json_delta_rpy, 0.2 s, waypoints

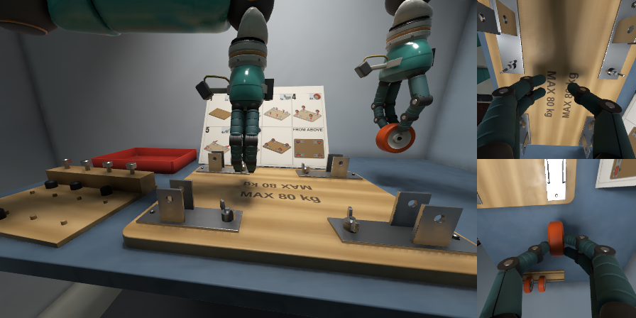R 581 -281 145, 0 -12 -99, 100 0 0, 19, tips 0 -18 145, 12 18 146, -12 18 147. L 471 35 83, 0 1 -100, 100 1 0, 34, tips 0 26 146, 12 -25 147, -12 -25 147. Base. Camera 191 12 156, 96 12 -25, 13 -99 0

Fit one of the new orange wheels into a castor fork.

{"right": {"position": {"x": 2.6, "y": 49.9, "z": 7.0}, "rotation": {"roll": 1.0, "pitch": 0.1, "yaw": 0.0}, "grip": 0.04, "thumb": {"thumb_x": 0.0, "thumb_y": 10.7, "thumb_z": -4.2}, "index": {"index_x": 0.0, "index_y": -8.5, "index_z": -2.4}, "middle": {"middle_x": 0.0, "middle_y": -8.3, "middle_z": -2.5}}, "left": {"position": {"x": 0.1, "y": 0.3, "z": -0.3}, "thumb": {"thumb_x": 0.0, "thumb_y": 0.2, "thumb_z": 0.0}, "index": {"index_x": 0.0, "index_y": -0.1, "index_z": 0.0}, "middle": {"middle_x": 0.0, "middle_y": 0.4, "middle_z": -0.1}}, "base": {"forward": -0.1, "left": 0.0, "turn_left": 0.0}}
